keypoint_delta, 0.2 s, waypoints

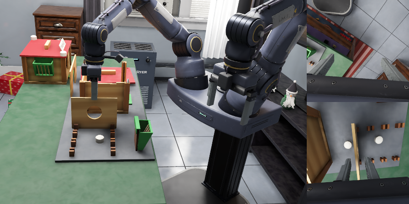R -173 507 1017, 1 100 -6, 13 -6 -99, 32. L 234 387 740, 0 100 0, 60 0 -80, 110. Base. Camera 660, 4 45 89, 100 -8 0

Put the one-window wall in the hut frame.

R500526500504498469496501532 L500500500 B500500500
